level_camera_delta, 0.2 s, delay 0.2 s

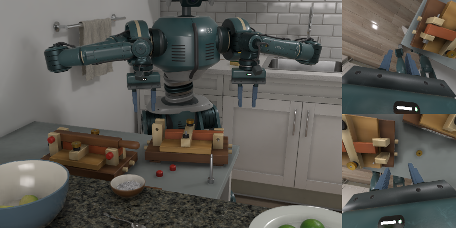R -95 389 1259, 0 100 0, -99 0 -16, 49. L 260 375 1257, 0 100 0, -99 0 10, 35. Base. Camera 543, 0 31 95, 100 1 0

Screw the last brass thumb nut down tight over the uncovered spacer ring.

R430536499499422500500 L500500500 B500500500
